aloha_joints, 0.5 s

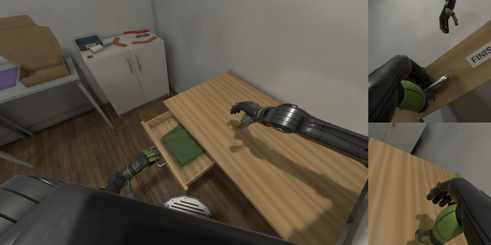R joints 74 55 -87 119 40 -49 58, 498 -132 925, 16 15 -98, 90 37 21, 60, tips 15 9 124, 21 84 125, 4 85 126, -13 85 122, -27 87 109. L joints -21 10 16 75 130 -72 -128, 325 210 703, 66 -59 -47, -35 32 -88, 0, tips 15 -41 122, 21 -52 123, 4 -54 123, -12 -54 121, -27 -57 109. Torso joints 413. Base. Head 13 53. Camera 93 17 1375, 59 13 -80, 22 -98 0
[-0.359, 0.173, 0.274, 1.310, 2.261, -1.262, -2.228, 0.00, 0.015, -0.041, 0.122, 0.021, -0.052, 0.123, 0.004, -0.054, 0.123, -0.012, -0.054, 0.121, -0.027, -0.057, 0.109, 1.292, 0.960, -1.512, 2.072, 0.705, -0.862, 1.006, 0.63, 0.015, 0.009, 0.124, 0.021, 0.084, 0.125, 0.004, 0.085, 0.126, -0.013, 0.085, 0.122, -0.027, 0.087, 0.109, 0.413, 0.000, 0.000, 0.000, 0.222, 0.919]

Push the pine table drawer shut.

[-0.261, 0.115, 0.213, 1.300, 2.190, -1.167, -2.213, 0.00, 0.017, -0.053, 0.118, 0.021, -0.050, 0.122, 0.004, -0.053, 0.123, -0.012, -0.053, 0.120, -0.027, -0.058, 0.109, 1.291, 0.961, -1.511, 2.073, 0.705, -0.862, 1.007, 0.63, 0.015, 0.009, 0.124, 0.021, 0.085, 0.125, 0.004, 0.085, 0.126, -0.013, 0.085, 0.122, -0.027, 0.087, 0.109, 0.413, 0.000, 0.000, 0.000, 0.221, 0.919]
